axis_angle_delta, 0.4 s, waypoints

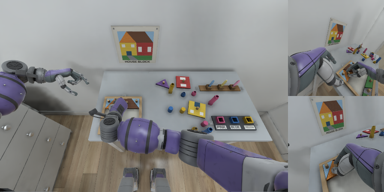R 392 164 30, 44 51 -74, 76 -65 1, 4, tips 15 34 125, 16 61 126, 7 44 70, -10 41 62. L 424 297 136, -38 -66 -64, -87 50 0, 38, tips 15 -10 124, 15 -83 125, 6 -44 74, -10 -40 66. Base. Head 0 59. Camera 103 0 591, 52 0 -86, 0 -100 0

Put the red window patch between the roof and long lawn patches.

right position: 0.1 -1.1 4.8; rotation: 0.71 -0.70 -0.01 1.1; gripper: 2.4; thumb: 0.1 -1.5 0.0; index: -0.1 1.4 0.0; middle: -0.1 0.0 0.3; ring: 0.0 -0.1 0.3
left gripper: 3.9; thumb: 0.0 0.0 0.0; index: 0.0 0.0 0.0; middle: -0.1 0.0 0.0; ring: 0.0 0.0 0.0
base: 0.0 0.0 0.0
